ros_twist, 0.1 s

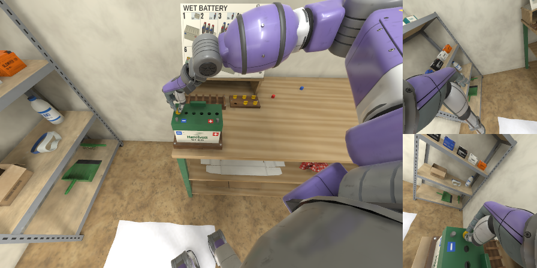R 489 -129 1024, -1 0 -100, 82 57 -1, 0, tips 14 40 124, 17 55 125, 6 45 63, -10 43 55. L 331 398 1096, 0 0 -100, -100 0 0, 96, tips 15 12 123, 21 -106 124, 4 -106 125, -13 -107 122. Base. Head -27 53. Camera 121 -34 1371, 53 -28 -80, -46 -89 0

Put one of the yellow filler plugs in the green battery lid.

right_twist: {linear: {x: 0.003, y: 0.012, z: -0.001}, angular: {x: 0.00, y: 0.00, z: -1.66}}
right_gripper: {position: 0.000}
right_thumb: {thumb_x: 0.000, thumb_y: 0.000, thumb_z: 0.000}
right_index: {index_x: 0.000, index_y: 0.000, index_z: 0.000}
right_middle: {middle_x: 0.000, middle_y: 0.000, middle_z: 0.000}
right_ring: {ring_x: 0.000, ring_y: 0.000, ring_z: 0.000}
left_twist: {linear: {x: 0.000, y: 0.000, z: 0.000}, angular: {x: 0.00, y: 0.00, z: 0.00}}
left_gripper: {position: 0.096}
left_thumb: {thumb_x: 0.000, thumb_y: 0.000, thumb_z: 0.000}
left_index: {index_x: 0.000, index_y: 0.000, index_z: 0.000}
left_middle: {middle_x: 0.000, middle_y: 0.000, middle_z: 0.000}
left_ring: {ring_x: 0.000, ring_y: 0.000, ring_z: 0.000}
cmd_vel: {linear: {x: 0.000, y: 0.000}, angular: {z: 0.00}}
head: {pan: 0.00, tilt: 0.00}
